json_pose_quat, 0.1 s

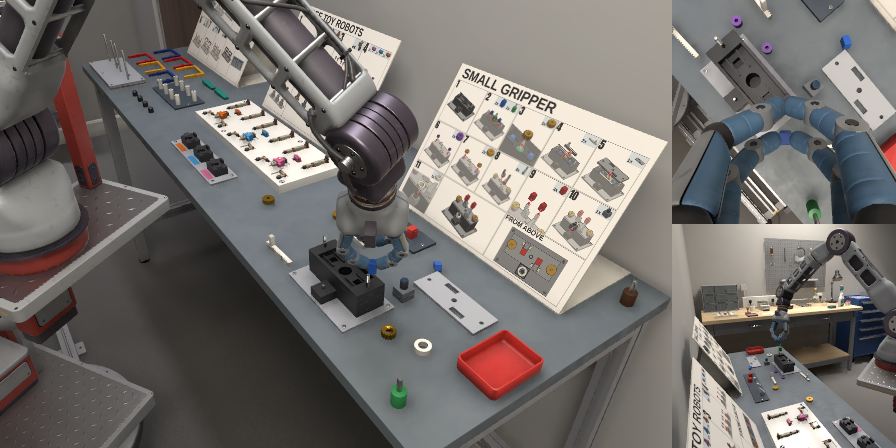R 812 136 134, -12 40 -91, 95 31 1, 0, tips 18 -4 146, 18 7 146, -18 12 147, -18 -10 147. Camera 1029 -471 619, -34 75 -56, 91 41 0
{"arm": {"position": [0.812, 0.136, 0.134], "rotation": [0.171, -0.573, -0.791, -0.132], "gripper": 0.000, "thumb": [0.018, -0.004, 0.146], "index": [0.018, 0.007, 0.146], "middle": [-0.018, 0.012, 0.147], "ring": [-0.018, -0.010, 0.147]}}

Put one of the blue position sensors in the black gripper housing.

{"arm": {"position": [0.785, 0.153, 0.125], "rotation": [0.196, -0.403, -0.890, -0.090], "thumb": [0.018, 0.003, 0.143], "index": [0.018, -0.004, 0.141], "middle": [-0.018, -0.003, 0.141], "ring": [-0.018, 0.005, 0.140]}}
